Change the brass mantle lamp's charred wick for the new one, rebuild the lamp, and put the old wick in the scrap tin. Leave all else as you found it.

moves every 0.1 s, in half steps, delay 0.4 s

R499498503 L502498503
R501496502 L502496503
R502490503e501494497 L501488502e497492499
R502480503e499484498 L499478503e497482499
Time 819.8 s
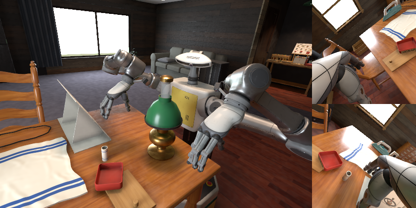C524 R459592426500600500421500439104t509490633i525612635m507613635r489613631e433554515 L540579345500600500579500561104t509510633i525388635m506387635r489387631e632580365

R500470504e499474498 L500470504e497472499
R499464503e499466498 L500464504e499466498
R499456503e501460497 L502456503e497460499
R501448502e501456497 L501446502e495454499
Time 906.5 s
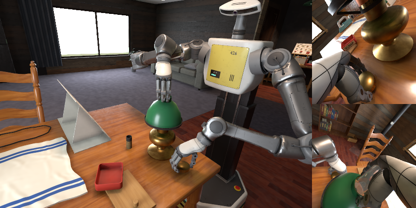C524 R513566421502600500493500400055t513514633i526585636m507585635r489578631e476545522 L536636392500600500599500515054t513484634i525415636m507414636r489418632e647592372

R502440501t500499500m500502500 L500416500500504500500t502476495
R502436501 L499402502500506500500t502475494e474446461
R500436503t500502500i500497500m500497500r500496500 L496390502500508500500t502475494i498516497
R500436503t501505500i500494500m500493500r500492500 L493388503501508498500t502475494
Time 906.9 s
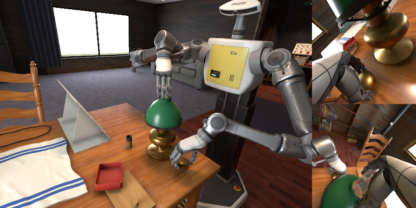C524 R513561421502600500493500400072t511506634i525593636m507595635r489592631e476542521 L536630392499600500599501515051t513481634i525414635m507414635r489419632e646590370

R499444502t501508500i500491500m500491500r500489500 L493386503501508498500t502475494
R490458500500502497500t502510500i500496500m500495500r500495500 L492386501500508497500t502475495i498516498m499509498
R476482500497506493500t501504500i500495500m500495500r500496500 L487386501498510499500t502475495
R458512499493508490500t501503500m500496500 L482386501500510500500t502475495
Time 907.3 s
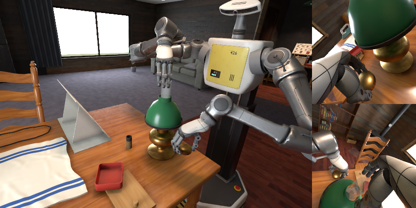C524 R513548421502600500493500400070t511507634i525593636m507594635r489593631e475533519 L536609392499600500599501510050t513481634i526415635m507414635r489421632e642580363

R444544499491512486500i500498500m500499500 L476388502500510500500t502475494
R432568498489516482500t501510499i499494499m500497499 L470390503501510498500t502475494
R430580498485520477500t500501500i500499500m500499500 L463394503501510498500t502475494
R432582502484522474500 L450400504500510500500t502475495
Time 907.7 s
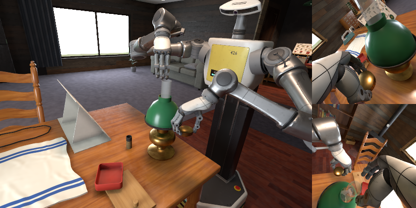C524 R510541420505600499491500400054t513516634i525586636m507586636r489585631e475528519 L534586392500600499600500504050t513481634i525415635m506415635r489421632e635567355

R438580507483524473500t499497500 L436410506500510500500t501475495
R443578513484524474500 L425420512500510500500t501475495
R447578518484524474500 L428424524500510503500t501475495
R449574522484524474500 L444424543500510503500t501475494
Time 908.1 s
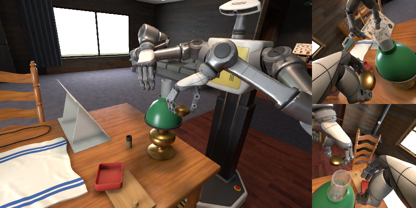C524 R496556419519598489478494403046t514520634i525582635m507583635r489584631e475542528 L527564392500600500600500497050t513481634i525415636m506414635r489421632e624552351

R454574526483524473500 L467422562499508502500t501475494
R456572530483524473500 L495426578499508502500t501475494
R460572535484524474500 L514436587500508503500t501475495m501509498
R460574538484524474500 L523452584t501475495
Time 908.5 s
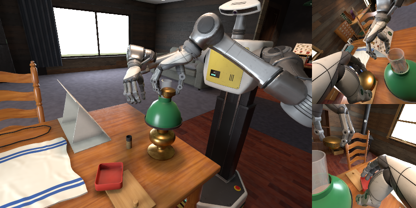C524 R485572421535590475461490409049t513519634i525583636m507583635r489584631e479558539 L512548395500600500599500489050t513481634i525415636m506415635r489421632e607540353

R462576539484524474500 L523476574500504500500t501475495
R462582539486524472500 L519506559500504500500t501475494
R465590539486522472500 L513524537500504500500t501475494
R469598536484522474500 L508532516t501475494
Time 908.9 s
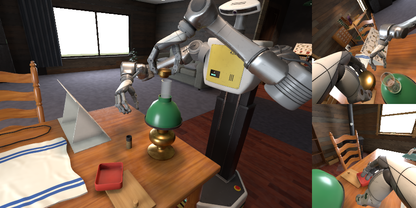C524 R475587426546578458444490418049t513518634i525583636m507583635r489584631e486571551 L510534411499600500599501483050t513481634i525415636m507414635r489421632e595531357

R476600530486522478500 L506526505501502498500t501475494
R485592521489518482500 L504514501t501475495
R492578511492512487500 Lt501475495
R498556506496508492500 Lt501475495
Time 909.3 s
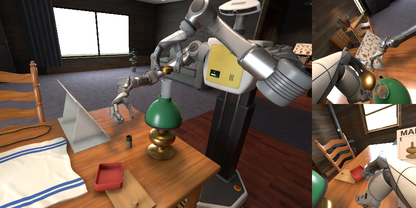C524 R467604434553563443430494429049t513518634i525583636m507583635r489584631e495582560 L513535422499600499598500481050t513481634i525415636m507414635r489421632e590529360

R500534503499506494500 Lt501475494
Lt501475494
Lt501475494
Lt501475495
